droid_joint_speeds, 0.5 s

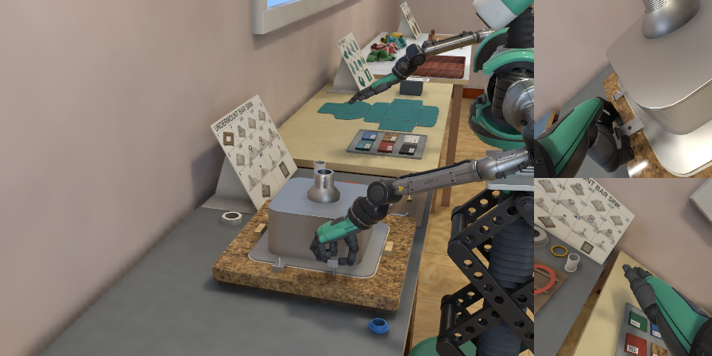R joints 47 108 -55 122 74 -41 36, 416 -430 983, 0 1 -100, 100 -10 0, 29, tips 55 104 74, 27 143 97, 4 153 102, -18 145 97, -40 124 83. L joints 96 105 -120 117 60 -30 25, 379 442 851, 0 0 -100, -100 3 0, 10, tips 18 -29 107, 18 -63 108, 6 -45 63, -10 -43 56, -22 -42 51. Torso joints 286. Base. Camera 144 1618 1513, 29 -89 -36, -95 -31 0

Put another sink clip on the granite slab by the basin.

[0.00, 0.00, 0.00, 0.00, 0.00, 0.00, 0.00, 0.70, 0.000, 0.000, 0.000, 0.000, 0.000, 0.000, 0.000, 0.000, 0.000, 0.000, 0.000, 0.000, 0.000, 0.000, 0.000, 0.01, -0.03, -0.05, 0.00, -0.14, 0.01, 0.19, 1.00, 0.000, 0.000, 0.000, 0.000, 0.000, 0.000, 0.000, 0.000, 0.000, 0.000, 0.000, 0.000, 0.000, 0.000, 0.000, 0.000, 0.000, 0.000, 0.000]
